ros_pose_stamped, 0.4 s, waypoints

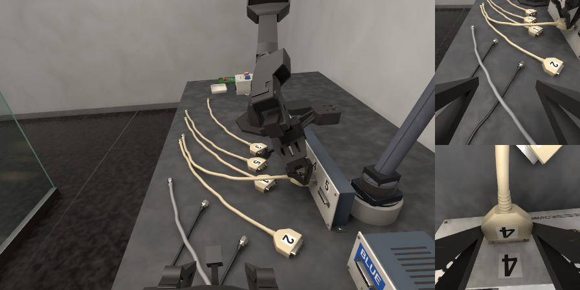R 119 -84 61, -42 9 -90, -23 -97 1, 52. L 355 126 111, -16 -79 -60, -97 24 -5, 66. Camera 372 306 414, -13 -84 -52, -98 20 -8
right_pose: {position: {x: 0.1194, y: -0.0840, z: 0.0612}, orientation: {x: -0.968, y: 0.114, z: 0.221, w: 0.022}}
right_gripper: {position: 0.0521}
left_pose: {position: {x: 0.3548, y: 0.1264, z: 0.1114}, orientation: {x: 0.541, y: -0.711, z: 0.295, w: 0.339}}
left_gripper: {position: 0.0660}

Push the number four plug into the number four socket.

right_pose: {position: {x: 0.1176, y: -0.0835, z: 0.0605}, orientation: {x: -0.967, y: 0.112, z: 0.227, w: 0.022}}
right_gripper: {position: 0.0420}
left_pose: {position: {x: 0.3548, y: 0.1262, z: 0.1112}, orientation: {x: 0.540, y: -0.711, z: 0.295, w: 0.339}}
